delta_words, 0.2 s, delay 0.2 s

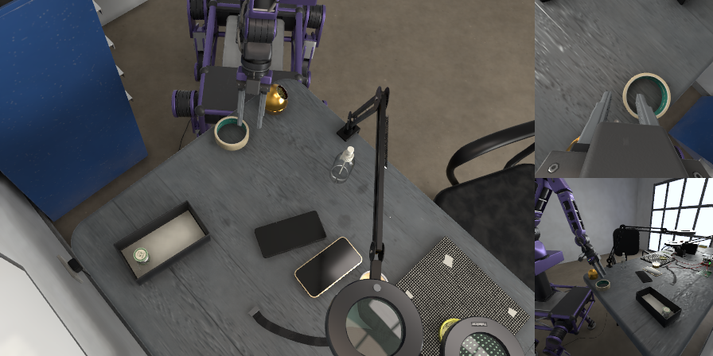R 17 1001 623, -6 90 -44, -99 -1 12, 37. Camera 1064, 6 90 42, 100 -6 0

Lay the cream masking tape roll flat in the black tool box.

R left 2 down 15 near 5 tipaway 0
